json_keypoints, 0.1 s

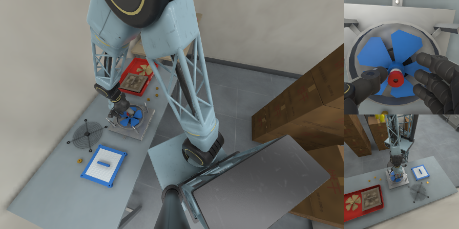R 484 292 126, 4 3 -100, 68 73 5, 44, tips 0 -35 176, 30 32 178, 0 32 178, -30 32 178. Camera -2 177 804, 44 -21 -87, -43 -90 0
{"arm": {"points": [478.7, 288.1, 245.4, 461.8, 269.0, 124.0, 505.4, 315.2, 127.3], "thumb": [0.0, -35.3, 176.5], "index": [30.3, 31.5, 178.1], "middle": [0.0, 31.6, 178.0], "ring": [-30.3, 32.2, 178.0]}}

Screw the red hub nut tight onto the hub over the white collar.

{"arm": {"points": [482.6, 268.9, 245.0, 465.9, 251.1, 123.6, 508.1, 295.7, 126.8], "thumb": [0.0, -34.0, 176.0], "index": [30.3, 31.8, 178.1], "middle": [0.0, 31.0, 178.0], "ring": [-30.3, 31.8, 178.1]}}
